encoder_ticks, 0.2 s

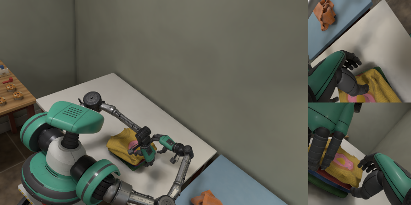R joints 69 59 -44 86 137 -77 -72, 538 -199 107, 0 54 -84, 2 84 54, 58, tips 15 10 124, 21 83 125, 4 83 125, -12 83 122, -28 85 110. L joints 124 -12 -92 80 98 -78 3, 403 -198 110, 15 46 -87, -12 89 45, 58, tips 15 -11 125, 21 -83 125, 4 -83 125, -12 -83 122, -27 -85 109. Torso joints 140. Base. Camera -354 -625 1197, 69 39 -61, 60 -78 18
2828,2721,1547,3023,3605,1169,1225,58,15,10,124,21,83,125,4,83,125,-12,83,122,-28,85,110,3461,1917,1001,2955,3160,1156,2084,58,15,-11,125,21,-83,125,4,-83,125,-12,-83,122,-27,-85,109,140,0,0,2048

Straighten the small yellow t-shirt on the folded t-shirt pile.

2862,2722,1540,3020,3576,1148,1257,58,15,11,124,21,84,125,4,83,125,-12,83,122,-28,85,110,3459,1928,1019,2959,3159,1169,2085,58,15,-11,125,21,-83,126,4,-84,125,-12,-83,122,-28,-85,110,140,0,0,2048
